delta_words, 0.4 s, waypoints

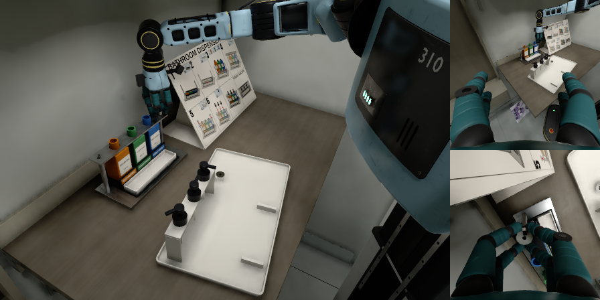R -175 494 794, 0 100 0, 59 0 -81, 5, tips 19 -12 131, 19 9 131, -19 7 131, -19 -9 131. L 45 269 52, -43 37 82, 90 8 44, 112, tips 19 66 131, 19 -66 131, -19 -66 131, -19 66 131. Base. Camera 1506, 3 63 78, 100 -5 0

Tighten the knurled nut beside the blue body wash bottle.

R left 1 tipaway 0 close 5t500509496i500490495m500489494r500511494 L left 1 B500500500
